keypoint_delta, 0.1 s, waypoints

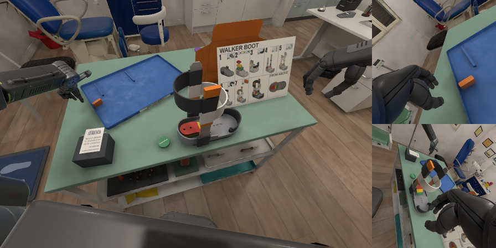R 312 236 265, 9 99 -4, -80 10 59, 23, tips 12 21 104, 20 57 105, 5 57 105, -8 34 56, -18 32 50. L -503 492 502, 0 100 1, 87 0 -50, 27, tips 13 -20 105, 20 -59 105, 5 -59 105, -9 -34 55, -18 -33 50. Base. Head 8 54. Camera 605, 0 81 59, 100 0 0

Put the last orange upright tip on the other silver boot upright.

R497500501500499501500499501t500500500i500500499r500500500l500500500 L497502501505500498497500503t499500500i500499501m500501500r500500500l500500499 B500541453 E502500
